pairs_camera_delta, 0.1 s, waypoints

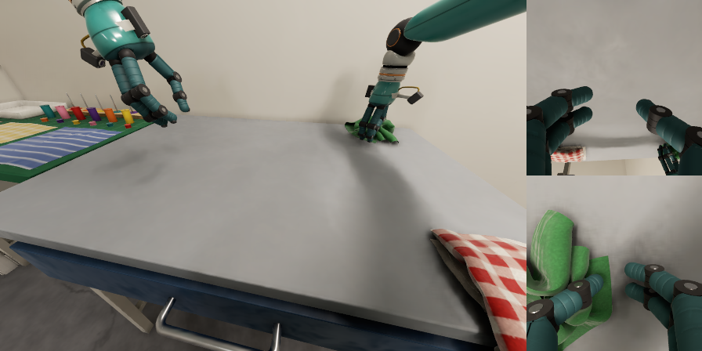R 328 -126 540, 0 82 57, -76 37 -54, 21, tips 0 -20 145, 12 18 146, -12 18 146. L -164 -120 323, 39 75 54, 16 -63 76, 43, tips 0 31 145, 12 -29 146, -12 -30 147. Base. Head -14 34. Camera 984, 0 -83 -56

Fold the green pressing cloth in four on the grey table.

R: position x=+4 y=-1 z=+3 grip=+1 thumb thumb_x=+0 thumb_y=-1 thumb_z=+0 index index_x=+0 index_y=-1 index_z=+0 middle middle_x=+0 middle_y=+0 middle_z=+0 | L: position x=-1 y=+0 z=-1 grip=-1 thumb thumb_x=+0 thumb_y=+0 thumb_z=+0 index index_x=+0 index_y=+0 index_z=+0 middle middle_x=+0 middle_y=+0 middle_z=+0 | base forward=+0 left=+0 turn_left=+0.0 | head pan=+1.0 tilt=-0.2
